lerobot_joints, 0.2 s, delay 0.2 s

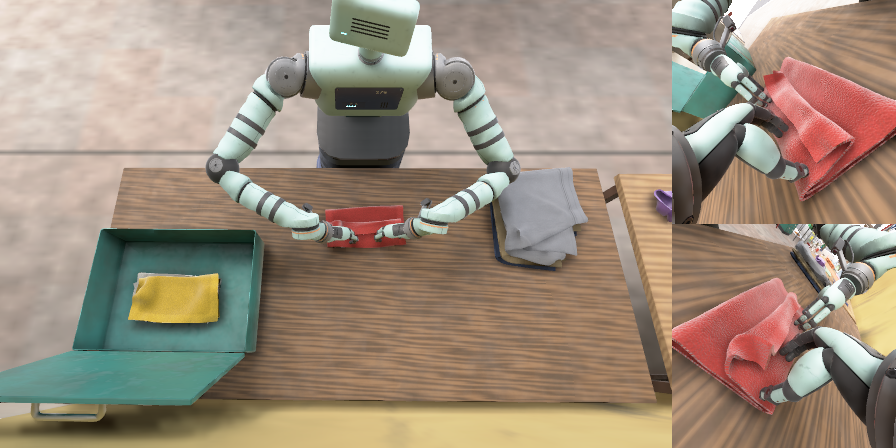R joints 67 52 -62 102 112 -65 -20, 472 -76 26, 0 0 -100, -3 100 0, 52, tips 13 7 105, 18 72 105, 4 72 105. L joints 54 47 -44 106 104 -80 -9, 463 82 26, -1 0 -100, -5 100 0, 53, tips 13 -6 104, 18 -72 105, 4 -71 105. Torso joints 183. Base. Camera 808 -77 1135, -33 -1 -94, -1 100 -1
{"right_j1.pos": 67.1, "right_j2.pos": 52.3, "right_j3.pos": -61.8, "right_j4.pos": 101.9, "right_j5.pos": 111.6, "right_j6.pos": -65.3, "right_j7.pos": -20.3, "right_grip.pos": 64, "right_thumb_x.pos": 12.6, "right_thumb_y.pos": 7.2, "right_thumb_z.pos": 104.9, "right_index_x.pos": 17.7, "right_index_y.pos": 71.7, "right_index_z.pos": 105.4, "right_middle_x.pos": 3.5, "right_middle_y.pos": 71.8, "right_middle_z.pos": 105.3, "left_j1.pos": 53.5, "left_j2.pos": 46.5, "left_j3.pos": -44.1, "left_j4.pos": 105.7, "left_j5.pos": 103.9, "left_j6.pos": -79.6, "left_j7.pos": -8.9, "left_grip.pos": 66, "left_thumb_x.pos": 12.6, "left_thumb_y.pos": -6.1, "left_thumb_z.pos": 104.5, "left_index_x.pos": 17.8, "left_index_y.pos": -71.9, "left_index_z.pos": 105.3, "left_middle_x.pos": 3.7, "left_middle_y.pos": -71.5, "left_middle_z.pos": 105.3, "t1.pos": 182.6, "forward.pos": 0.0, "left.pos": 0.0, "turn_left.pos": 0.0}

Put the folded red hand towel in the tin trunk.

{"right_j1.pos": 66.9, "right_j2.pos": 52.2, "right_j3.pos": -61.8, "right_j4.pos": 101.8, "right_j5.pos": 111.5, "right_j6.pos": -65.2, "right_j7.pos": -20.5, "right_grip.pos": 66, "right_thumb_x.pos": 12.6, "right_thumb_y.pos": 6.2, "right_thumb_z.pos": 103.9, "right_index_x.pos": 17.6, "right_index_y.pos": 71.9, "right_index_z.pos": 105.4, "right_middle_x.pos": 3.5, "right_middle_y.pos": 71.1, "right_middle_z.pos": 105.6, "left_j1.pos": 53.4, "left_j2.pos": 46.5, "left_j3.pos": -44.1, "left_j4.pos": 105.6, "left_j5.pos": 103.7, "left_j6.pos": -79.5, "left_j7.pos": -9.1, "left_grip.pos": 65, "left_thumb_x.pos": 12.6, "left_thumb_y.pos": -7.1, "left_thumb_z.pos": 104.5, "left_index_x.pos": 17.6, "left_index_y.pos": -72.5, "left_index_z.pos": 105.3, "left_middle_x.pos": 3.7, "left_middle_y.pos": -71.7, "left_middle_z.pos": 105.3, "t1.pos": 182.5, "forward.pos": 0.0, "left.pos": -0.1, "turn_left.pos": 0.0}
